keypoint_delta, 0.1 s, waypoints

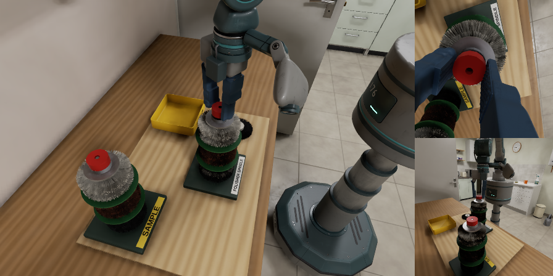R 44 338 385, 0 100 -1, 66 -1 -75, 34. Camera 1443, 1 74 67, 100 -1 0

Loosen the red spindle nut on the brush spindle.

R505500510518500463486500537
